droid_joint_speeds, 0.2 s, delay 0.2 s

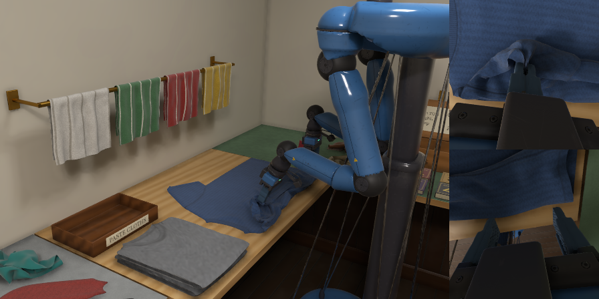R joints 6 -22 131 0 -110 -6, 289 -238 95, -1 0 -100, 0 -100 0, 80. L joints -16 -32 129 -6 -76 16, 321 172 71, 38 0 -92, -1 -100 0, 4. Torso joints 736. Base. Camera -316 1478 769, 50 -80 -33, -85 -53 2

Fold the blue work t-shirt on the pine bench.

[0.00, 0.00, 0.00, 0.00, 0.00, 0.00, 0.15, 0.21, 0.52, 0.00, 0.15, -0.92, -0.22, 1.00, 0.000, 0.000, 0.000, 0.00]
